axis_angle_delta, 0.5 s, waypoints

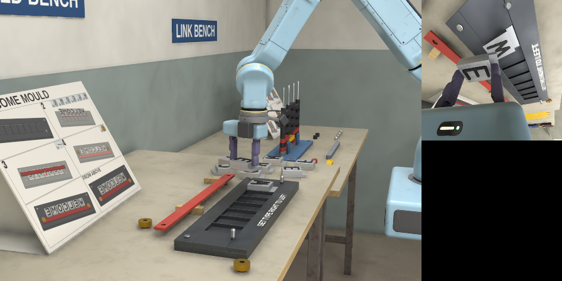R 489 134 87, 1 0 -100, -94 33 0, 51. Camera 148 1358 383, 34 -92 -19, -94 -34 0

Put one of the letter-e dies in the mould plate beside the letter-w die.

position: -4.4 4.6 -1.8; rotation: -0.01 0.00 1.00 19.1; gripper: 4.1
